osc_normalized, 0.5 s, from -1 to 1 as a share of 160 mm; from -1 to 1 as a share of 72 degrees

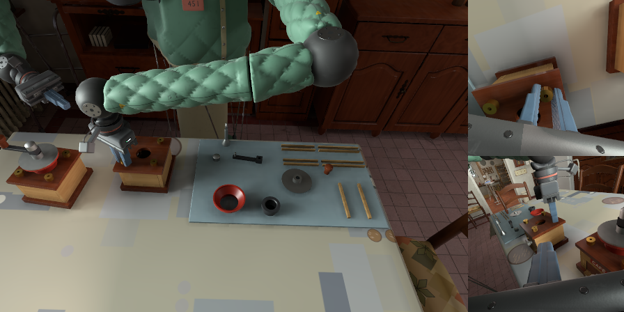R 324 -470 183, 70 68 -22, 70 -72 0, 0. L 515 -323 116, 0 0 -100, -72 -70 0, 18. Base. Camera 1078 -175 716, -63 19 -75, 26 97 3

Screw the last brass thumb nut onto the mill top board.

[0.001, 0.002, 0.001, 0.000, 0.000, 0.000, 1.00, 0.002, 0.000, -0.002, 0.000, 0.001, -0.584, 0.74, 0.000, 0.000, 0.000]
